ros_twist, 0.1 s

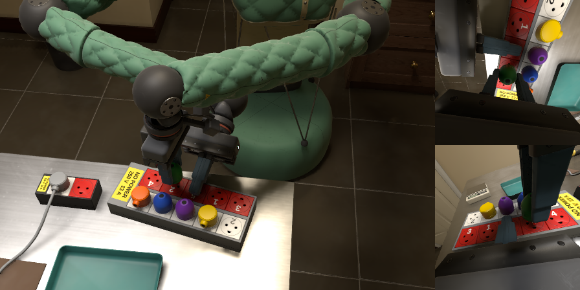R 884 -290 53, 87 -35 -33, -38 -93 -1, 0. L 864 -335 89, 0 0 -100, 93 -37 0, 36. Camera 1450 -251 836, -65 1 -76, 4 100 -2

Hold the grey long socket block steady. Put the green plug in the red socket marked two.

right_twist: {linear: {x: 0.000, y: 0.000, z: 0.000}, angular: {x: 0.00, y: 0.00, z: 0.00}}
right_gripper: {position: 0.000}
left_twist: {linear: {x: 0.000, y: 0.000, z: 0.000}, angular: {x: 0.00, y: 0.00, z: 0.00}}
left_gripper: {position: 0.026}
